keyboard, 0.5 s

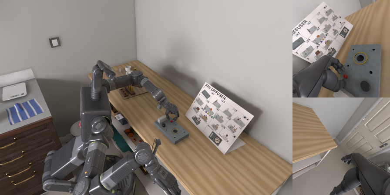R 80 850 478, 0 100 0, 87 0 -49, 96, tips 15 -12 123, 21 106 124, 4 106 125, -13 107 122, -28 104 102. L 174 968 1060, 0 100 0, -99 0 14, 21, tips 15 -29 124, 24 -65 125, 6 -65 125, -10 -40 63, -21 -39 58. Base. Camera 1033, -1 59 81, 100 1 0

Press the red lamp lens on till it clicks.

L> r3 w1 x8 thumb 0 -4 0 index 0 4 0 middle 0 5 0 ring 0 0 3 little 0 0 1
